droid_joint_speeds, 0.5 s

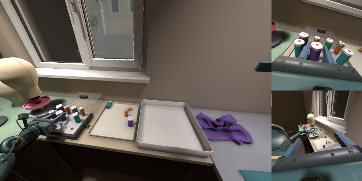R joints 14 52 67 138 -50 83 -4, 235 -274 430, 58 81 -7, 81 -57 17, 110. L joints 2 34 13 96 -103 31 -42, 571 409 96, 96 -23 -14, -23 -97 -1, 42. Torso joints 319. Base. Camera 119 -9 493, 86 -9 -50, -10 -99 0

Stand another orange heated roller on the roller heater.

[0.00, 0.00, 0.00, 0.00, 0.00, 0.00, 0.00, 0.00, 0.12, 0.04, -0.05, 0.24, -0.41, 0.25, 0.51, 0.65, 0.001, 0.000, 0.000, 0.000]
